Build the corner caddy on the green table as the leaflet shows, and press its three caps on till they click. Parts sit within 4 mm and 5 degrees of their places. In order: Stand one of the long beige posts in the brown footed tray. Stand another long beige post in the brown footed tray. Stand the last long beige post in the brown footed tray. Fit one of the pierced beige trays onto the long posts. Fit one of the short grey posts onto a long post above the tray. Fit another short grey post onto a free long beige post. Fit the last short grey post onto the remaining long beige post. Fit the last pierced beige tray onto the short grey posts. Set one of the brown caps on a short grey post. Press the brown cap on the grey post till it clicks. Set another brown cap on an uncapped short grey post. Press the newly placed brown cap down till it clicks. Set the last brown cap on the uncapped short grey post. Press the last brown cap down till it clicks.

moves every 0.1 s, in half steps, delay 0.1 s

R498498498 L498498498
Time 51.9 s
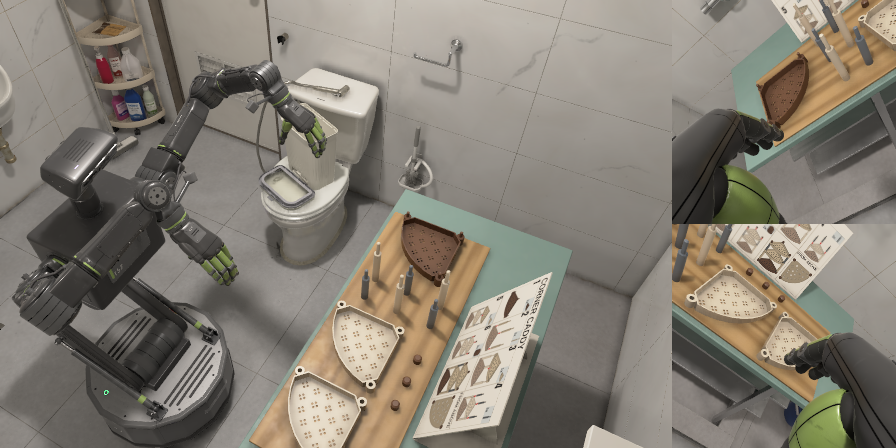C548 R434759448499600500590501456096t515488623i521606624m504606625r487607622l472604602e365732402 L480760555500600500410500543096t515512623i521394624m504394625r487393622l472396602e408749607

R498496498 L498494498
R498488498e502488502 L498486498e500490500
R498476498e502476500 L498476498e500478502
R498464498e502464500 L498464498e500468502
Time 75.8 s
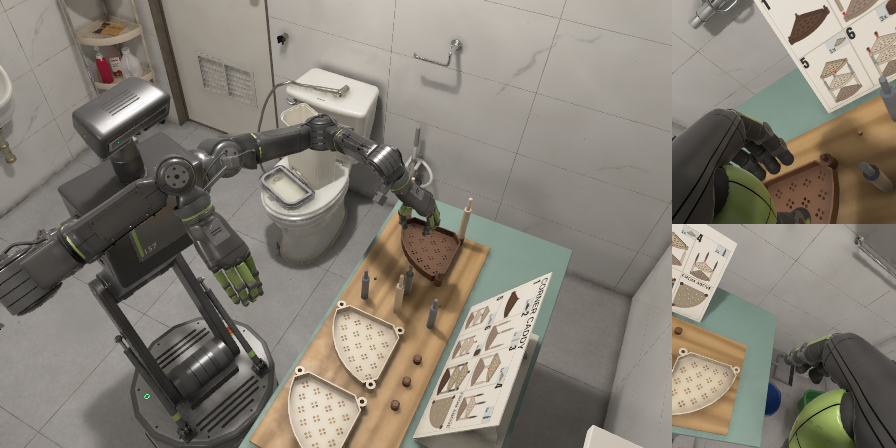C548 R459710405499600500572501431096t515488623i521606624m504606625r487607622l472604602e379682382 L558777491500600502406499535040t515480625i521425626m504425625r487425622l472423609e494751561

L478508420498538500500
L476510424498538500500
L473514428498538500500
L471516436498534500500
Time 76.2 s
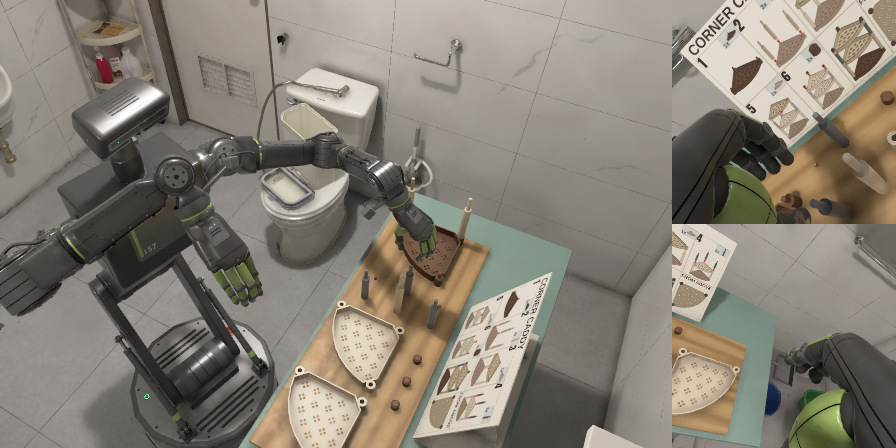C548 R459710405499600500572501431096t515488623i521606624m504606625r487607622l472604602e379682382 L553779473500600501421500561040t515480625i521425626m504425625r487425622l472423609e498759550

L472514446498530500500
L477510462498522500500
L484506479498514500500
L491502491
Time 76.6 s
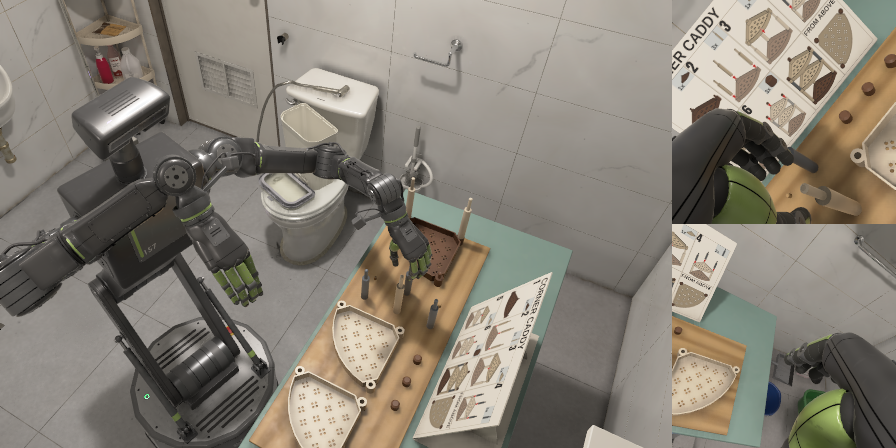C548 R459710404499600500572501431096t515488623i521606624m504606625r487607622l472604602e379682382 L548782463500600500434500575040t515480625i521425626m504425625r487425622l472423609e500763544

hold
hold
hold
L498530500t500494500i500506500m500505500r500506500l500506500
L498560500
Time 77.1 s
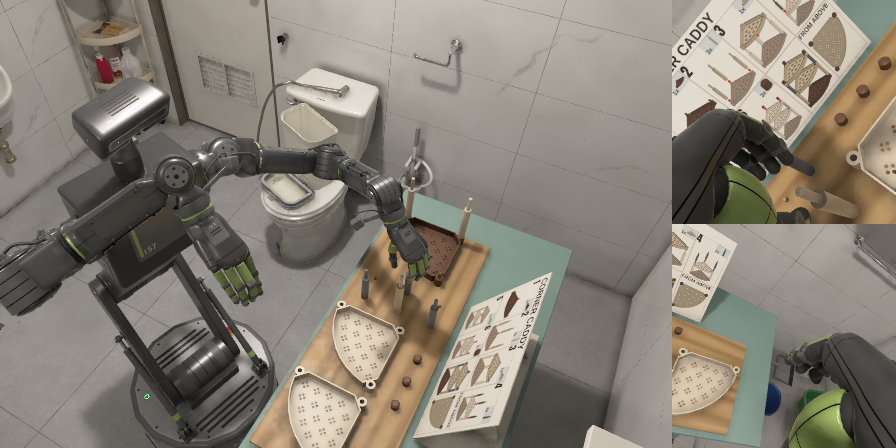C548 R459709405499600500572501431096t515488623i521606624m504606625r487607622l472604602e379682382 L548783462500600500435501576040t515480625i521425626m504425625r487425622l472423609e500763543

L498572500i500506500m500506500r500506500l500506500
L498564500t500495500i500506500m500506500r500506500l500505500
L496554502t500496500i500506500m500505500r500506500l500505500
L496538502t500495500i500506500m500506500r500506500l500505500
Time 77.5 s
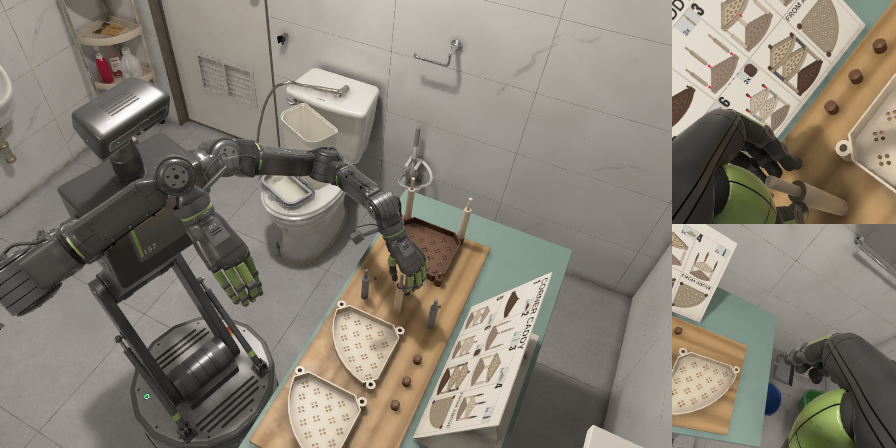C548 R459710405499600500572501431096t515488623i521606624m504606625r487607622l472604602e379682382 L548797462500600500435500576027t515474625i521433626m504432626r487432622l472430609e497768545

L498518500t500495500i500506500m500506500r500506500l500505500
Lt500495500i500506500m500506500r500506500l500505500
Lt500498500m500506500r500506500l500505500
L496494500t500500499i500501499m500503499r500506500l501505500
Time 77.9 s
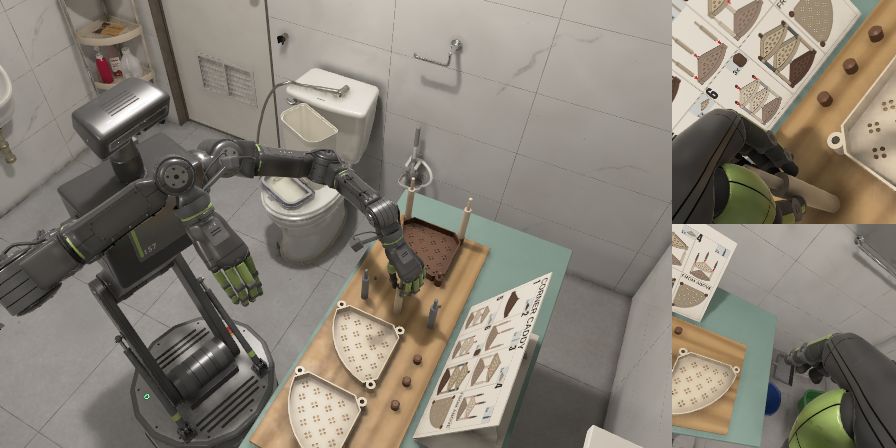C548 R459710405499600500572501431096t515488623i521606624m504606625r487607622l472604602e379682382 L548802462500600499435501576015t515470625i521439626m504439626r487440622l472437609e496770546

L496482500t500493498i499504499m500501499l501506500
L498466500t501488497i499505498m500501499
L498446500t500489498
L498436502t501491498
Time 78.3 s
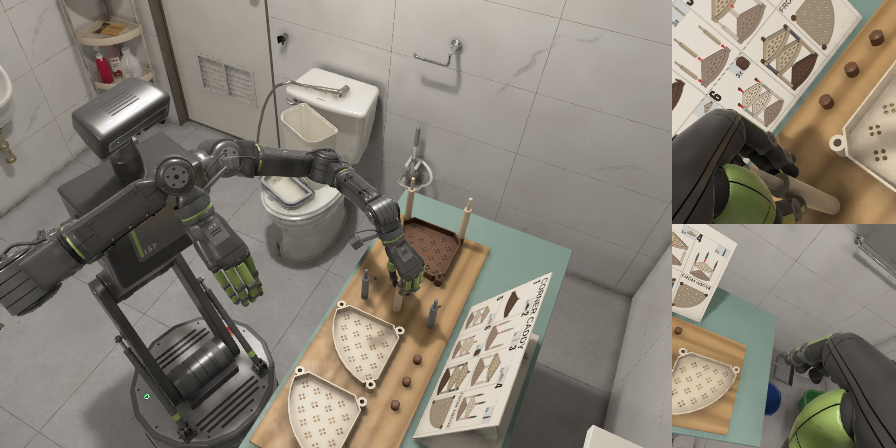C548 R459710405499600500572501431096t515488623i521606624m504606625r487607622l472604602e379682382 L548799462500600499435501576014t515469624i521440626m504440626r487446622l473443609e496769546

L496456502i500506498m500503499
L496482500
hold
hold
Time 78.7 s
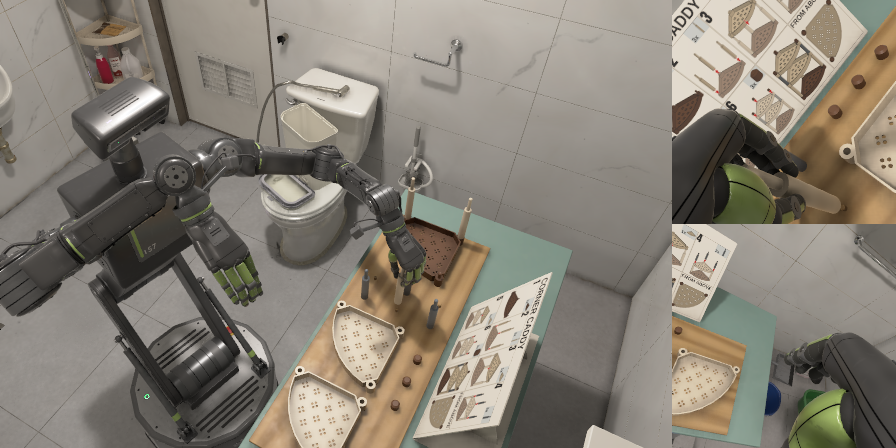C548 R459710405499600500572501431096t515488623i521606624m504606625r487607622l472604602e379682382 L548791462500600499435501576013t515468625i521440626m504440626r487446622l473444609e498766545

L521492510500490500500
L547486519498480500500t500491497m501503498
L566480533498472500500
L575480544498468498500i500507498
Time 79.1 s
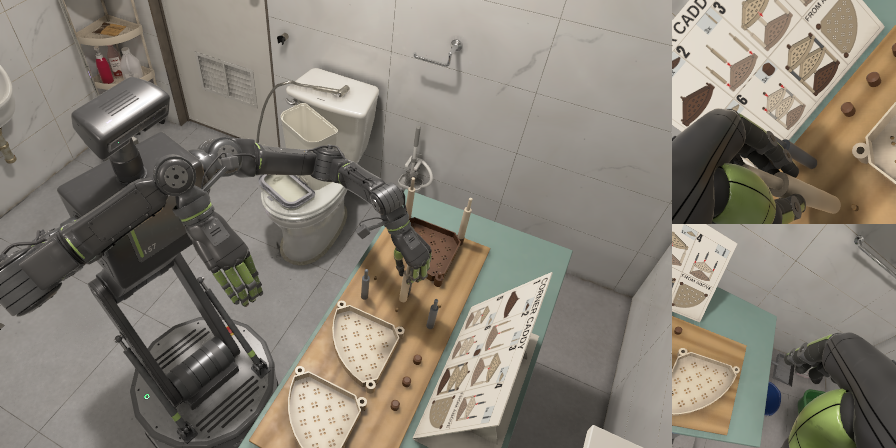C548 R459709405499600500572501431096t515488623i521606624m504606625r487607622l472604602e379682382 L553790464500600499430501571013t515468625i521440626m504440626r487446622l473444609e499766544

L576478554498466498500t501490498
L570480561500466500500
L561484565502468500500t501489497i499507498
L554486562502472500500
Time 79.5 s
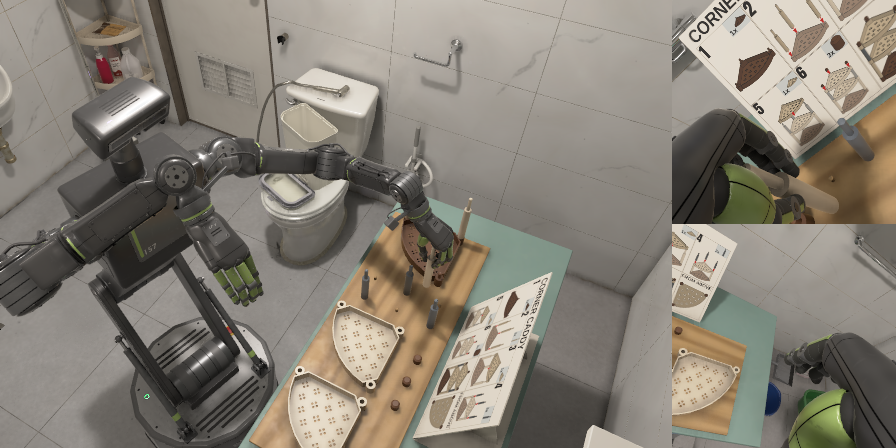C548 R459710405499600500572501431096t515488623i521606624m504606625r487607622l472604602e379682382 L570786475500600498415501552013t515468625i522440626m504440625r487446622l473444609e500763543

L541488547502478500500
L526490530502486498500
L509494513502494498500
L500496504
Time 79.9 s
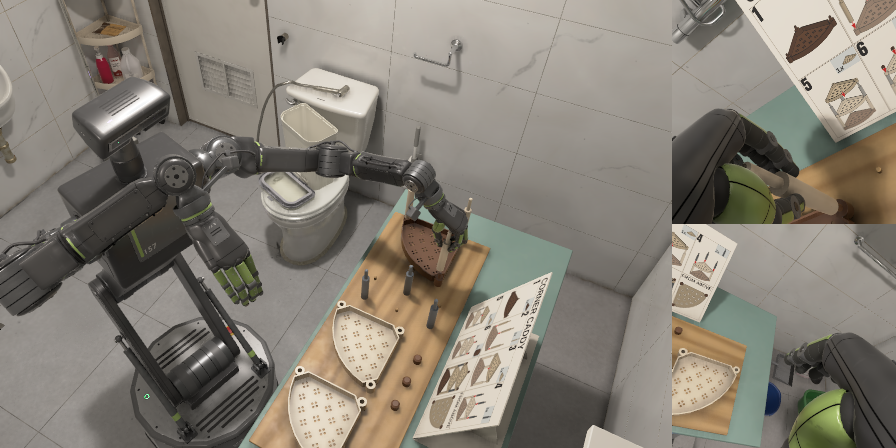C548 R459709405499600500572501431096t515488623i521606624m504606625r487607622l472604602e379682382 L580784486500600499407500537013t515468624i521440626m504440625r487446622l473444609e502760542

hold
hold
L496510500496500500500
L496520500494500500500
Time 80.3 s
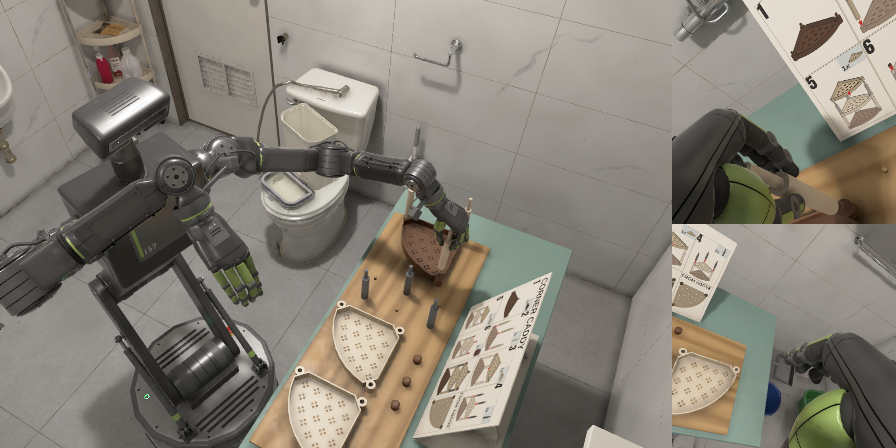C548 R459710405499600500572501431096t515488623i521606624m504606625r487607622l472604602e379682382 L580784486500600499407501537013t515468624i521440626m504440625r487446622l473444609e502760542

L496524500
L496522500498498498500
L498522500
L498522500500500500500t502490498m500504499
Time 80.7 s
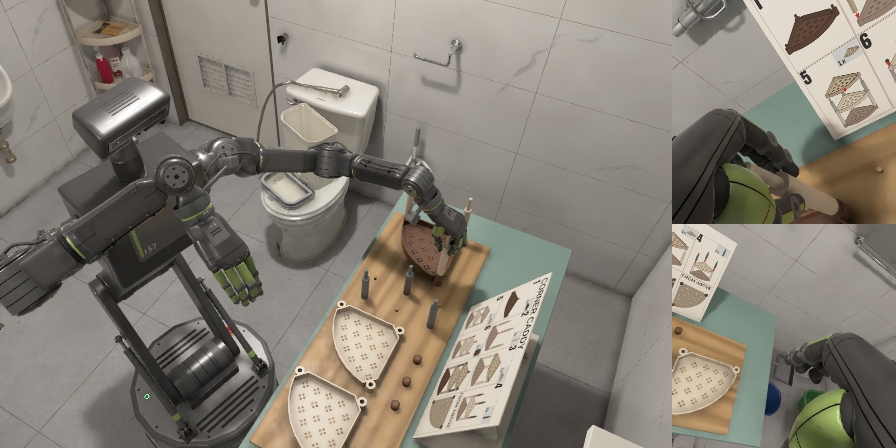C548 R459710405499600500572501431096t515488623i521606624m504606625r487607622l472604602e379682382 L580790486501600497407502536013t515468624i521440626m504440625r487446622l473444609e500762544

L498522500
L496522500
L496512500
hold
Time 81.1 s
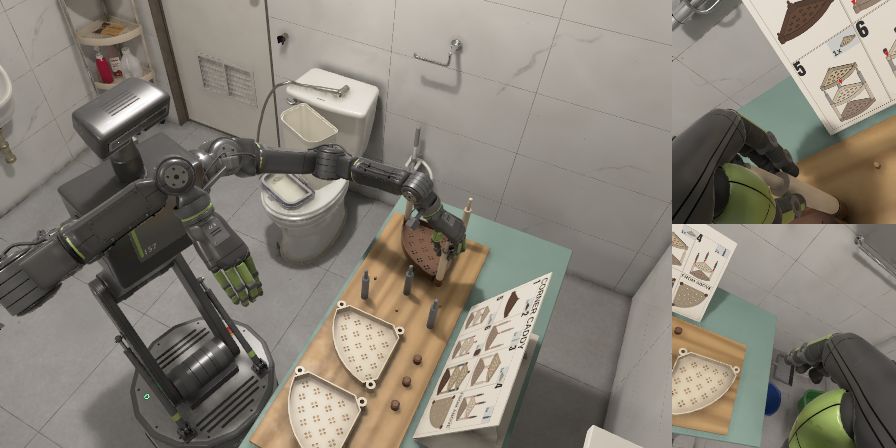C548 R459710405499600500572501431096t515488623i521606624m504606625r487607622l472604602e379682382 L580795486501600497407502536013t516468625i521440626m504440626r487446622l473444609e499764544

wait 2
L498500500t501492498i499506498m500502499
L496496500t500497499i500502499m500501499
L496494500t500501500i500499500m500499500r500499500l500499500
L496486500t500503500i500497500m500497500r500496500l500496500
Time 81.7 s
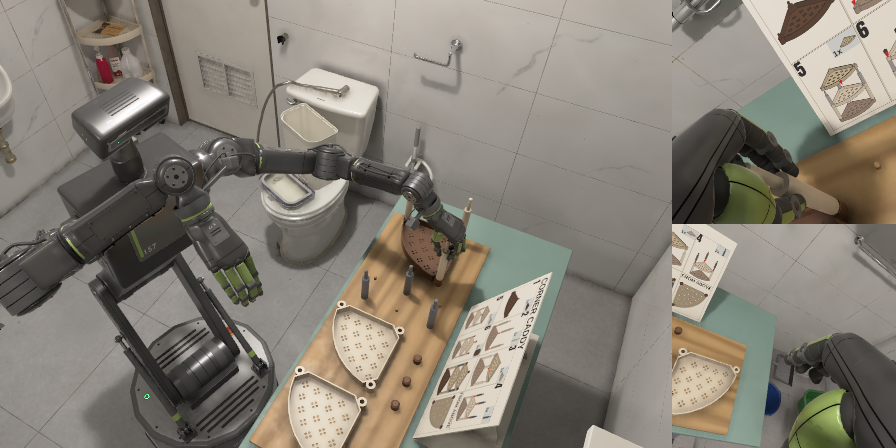C548 R459710405499600500572501431096t515488623i521606624m504606625r487607622l472604602e379682382 L580795486501600497407502536014t516469625i521440626m504440626r487446622l473444609e499764544

L498462500t500505500i500495500m500495500r500494500l500494500
L496434500t500514499i500485499m500486499r500481500l498483501
L494410498498500496500t500511500i500488500m500488500r500484500l500484501
L486402495498498494500t500507500m500492500l500487500
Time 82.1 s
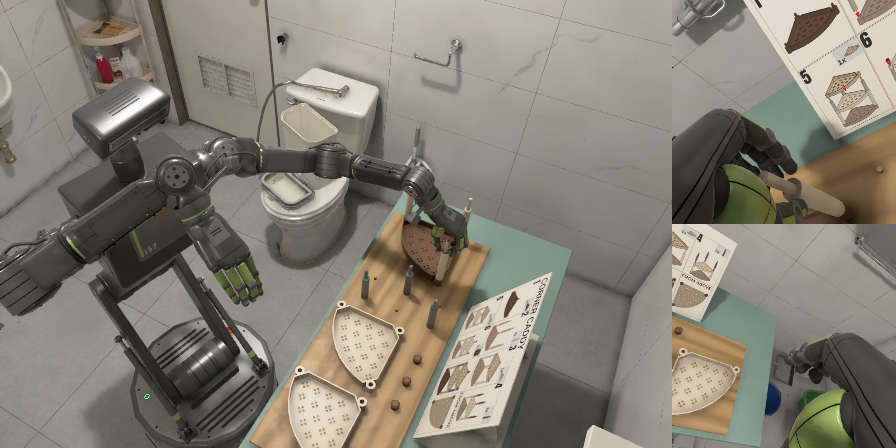C548 R459710405499600500572501431096t515488623i521606624m504606625r487607622l472604602e379682382 L580788486501600497407502536026t515475625i521433626m504433625r487438622l472437609e500762543

L457428479499496486500t500501500i500499500r500495499l501494499
L425468460498492478500e483500539
L407506451498490478500
L407526451497492484500
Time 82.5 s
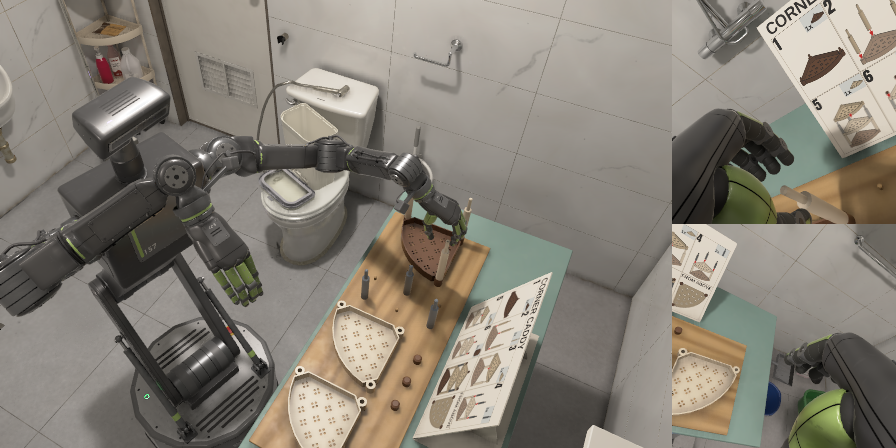C548 R459710404499600500572501431096t515488623i521606624m504606625r487607622l472604602e379682382 L572774481511599495406512533041t515481625i521426626m504425625r487426621l473423609e500759547

L409538451497492486500
L409542453497492486500
L411546455497492486500
L411550457497490486500
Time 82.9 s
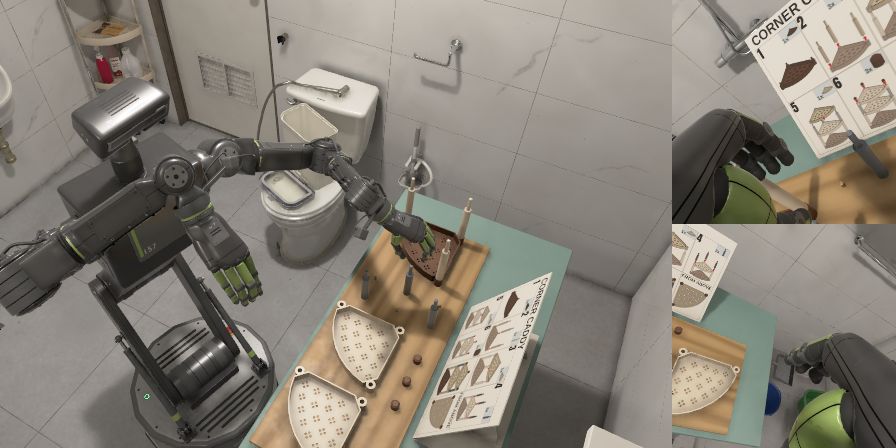C548 R459710405499600500572501431096t515488623i521606624m504606625r487607622l472604602e379682382 L553781471524597494407525526041t515481625i521426626m504425625r487425621l473423609e496765550

L411550459497490484500
L411550459497490484500
L413550459499490486500
L413550457499490486500
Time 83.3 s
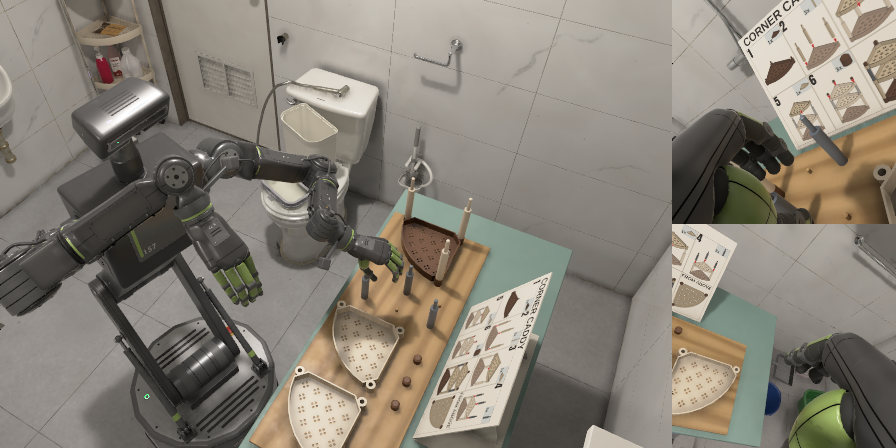C548 R459710405499600500572501431096t515488623i521606624m504606625r487607622l472604602e379682382 L535792462536593493409536519041t515481625i521426626m504425625r487425621l473423609e492777544

L413548457499490484500
L413548457497490484500e464560441
L415544460497490484500e458556441
L422538464499490486500e440562445
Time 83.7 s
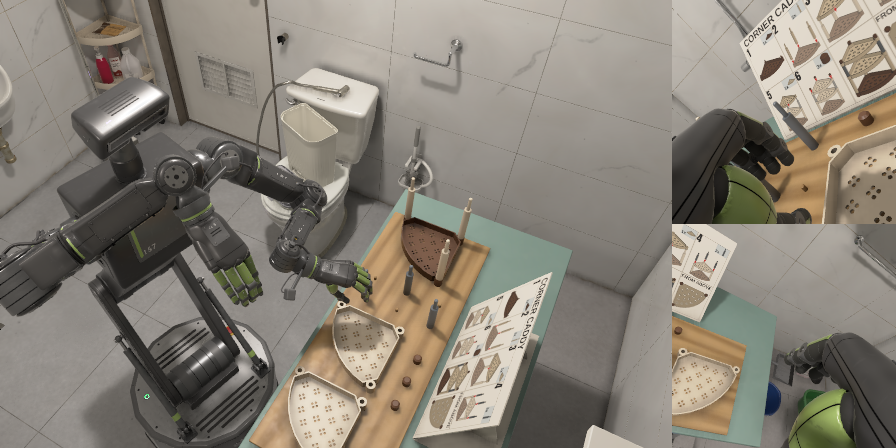C548 R459710404499600500572501431096t515488623i521606624m504606625r487607622l472604602e379682382 L516803453546588495412547511041t515481625i521426626m504425625r487425621l473423609e484792532

L440528473499492490500e433556459
L461518483498496494500e444540476
L481508491500498496500e469520488
hold
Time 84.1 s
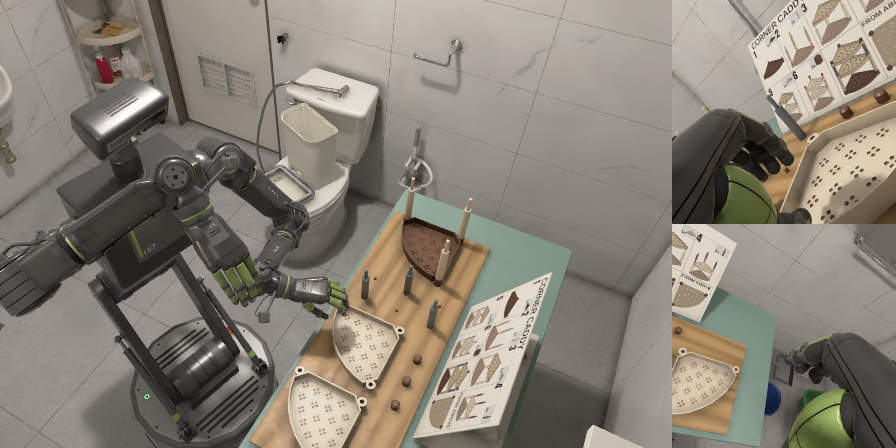C548 R459709404499600500572501431096t515488623i521606624m504606625r487607622l472604602e379682382 L504809447554584496416554505041t515481625i521426626m504425625r487425621l473423609e472803523

hold
hold
hold
hold
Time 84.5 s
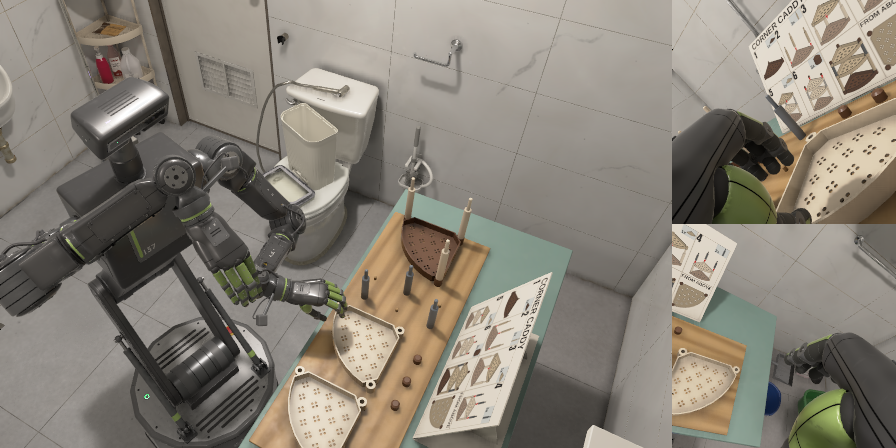C548 R459710404499600500572501431096t515488623i521606624m504606625r487607622l472604602e379682382 L503809447554584497416554505041t515481625i521426626m504425625r487425621l473423609e470803523

L498498502
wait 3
L498518498t500494500i500505500m500505500r500504500l500505500e482510503
L496536494e466518505
L496544496t500494500i500506500m500505500r500504500l500506500e469516508
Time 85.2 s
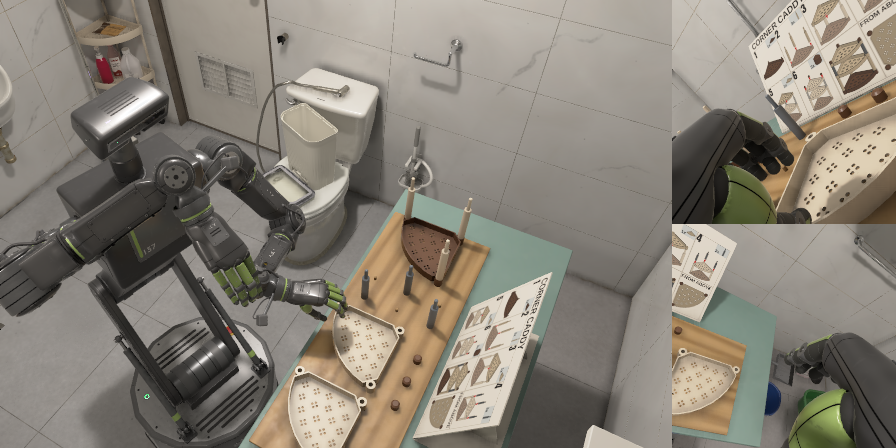C548 R459710404499600500572501431096t515488623i521606624m504606625r487607622l472604602e379682382 L503811447554584497416554505039t515480625i521427626m504426625r487426621l472424609e469804523

L498538498t500495500i500506500m500505500r500504500l500505500
L500530502t500495500i500506500m500505500r500504500l500505500
L498524502t500496500i500506500m500505500r500504500l500505500
L498518502t499495500i500506500m500505500r500504500l500505500
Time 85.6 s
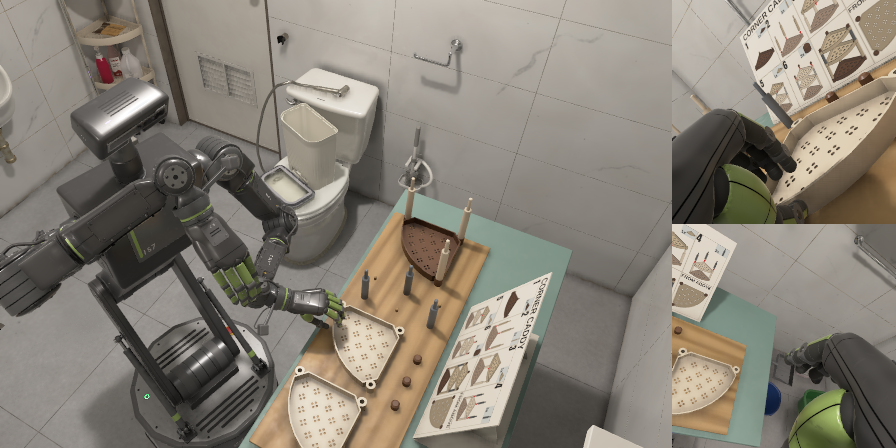C548 R459709404499600500572501431096t515488623i521606624m504606625r487607622l472604602e379682382 L503820446554584497416554505024t516473625i521435626m504433625r487432621l472431609e464806525

L498512500t499496500i500506500m500505500r500504500l500505500
L498506500t500496500i500506500m500505500r500504500l500505500
L498504500t500495500i500506500m500505500r500504500l500505500
L498504500t500495500i500506500m500505500r500504500l500505500
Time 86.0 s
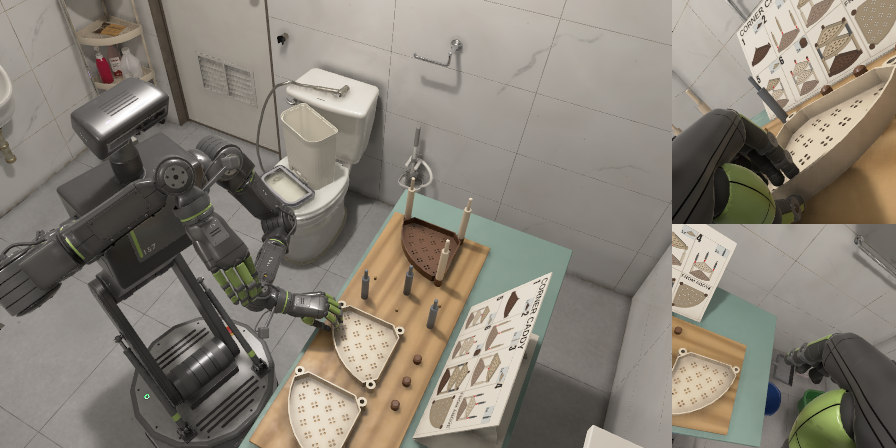C548 R459710404499600500572501431096t515488623i521606624m504606625r487607622l472604602e379682382 L503823446554584497416554505012t515468625i521442626m504439625r487436621l472438609e463807525

Lt500495500i500506500m500505500r500504500l500505500
Lt500495500i500501499m500505500r500504500l500505500
L498498502t500500499m500506500r500504500l500505500
Lt500494498i499507498m500501499r500511500l500507500
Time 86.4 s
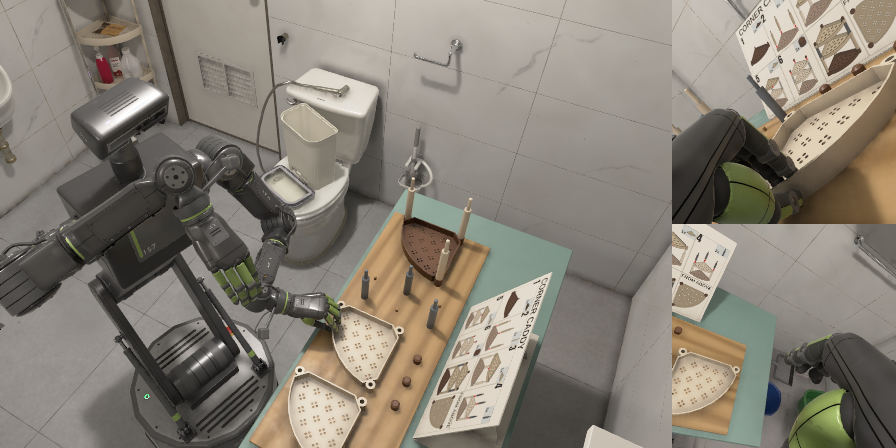C548 R459710404499600500572501431096t515488623i521606624m504606625r487607622l472604602e379682382 L503824446554584497416554505004t515464625i522445627m504445626r487441621l472444609e463807525

L500494502t501489496i499510498m500501498r500501500
L498474502t502483494i499511496m500502497r501502499
L498452500i499510496r501503499l501501500
L498436498i499510496m500502499r500502499e495504484
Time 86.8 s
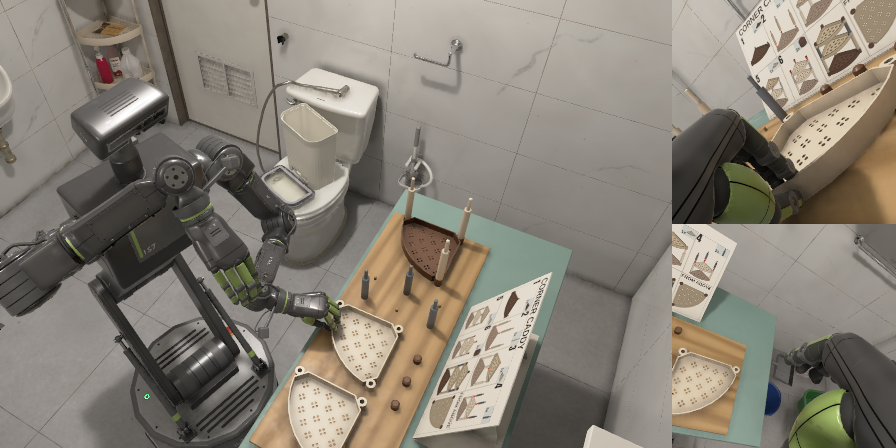C548 R459710404499600500572501431096t515488623i521606624m504606625r487607622l472604602e379682382 L503822446554584497416554505002t515464625i521447626m504447625r487444622l472450609e464807525

L498432500e477512480
L498440500r500503499e469514480
L498454500e473512482
L498476502e485508491
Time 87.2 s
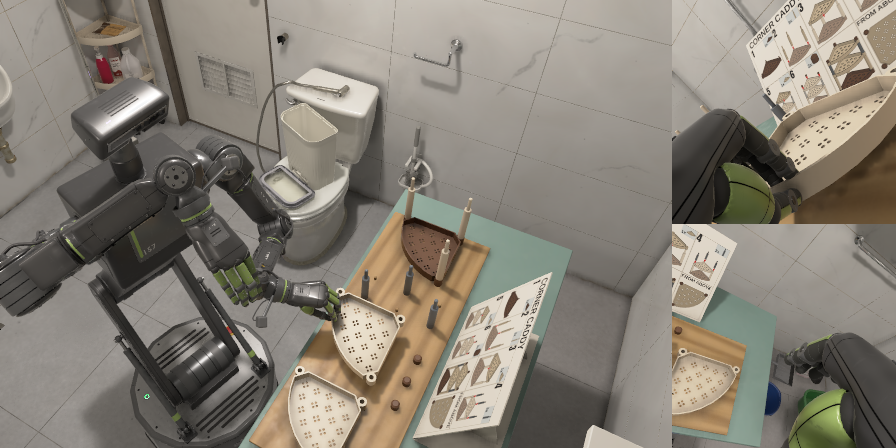C548 R459710404499600500572501431096t515488623i521606624m504606625r487607622l472604602e379682382 L503809446554584497416554505001t514463624i522447626m504446625r487444622l473451609e460808521

L498492502
hold
Lt503485495r501504498
L500492502
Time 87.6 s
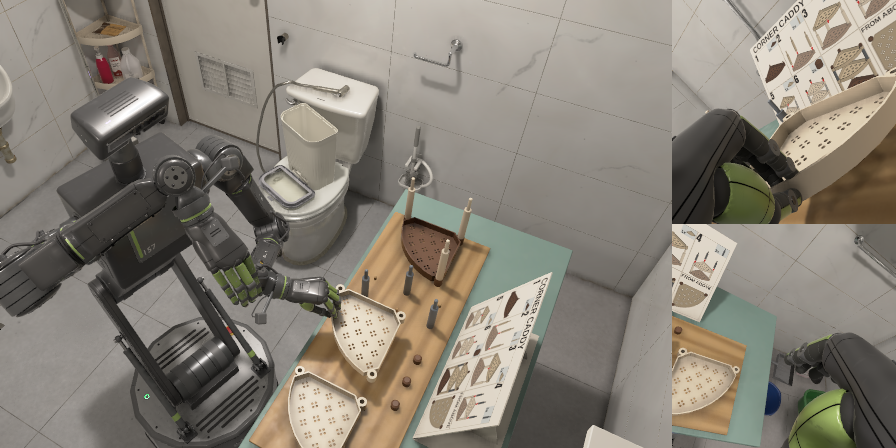C548 R459710404499600500572501431096t515488623i521606624m504606625r487607622l472604602e379682382 L503806446554584497416554505001t514463624i522447626m504446625r487445622l473451609e458809520

L509470509e488504495
L523446520498500500500e493502491
L534428533e513496493
L543418543498500500500e515496489
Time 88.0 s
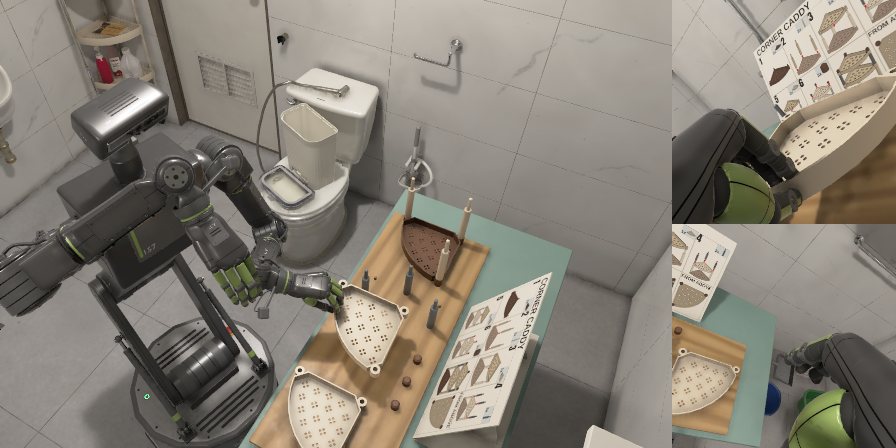C548 R459709404499600500572501431096t515488623i521606624m504606625r487607622l472604602e379682382 L505801448554584497416554505001t514463624i522447626m504446625r487445622l473451609e457810519

L548418554e520492495
L550426558498500500500e536484507
L551430566498500500500e547478521
L553434572496502500500e546476531
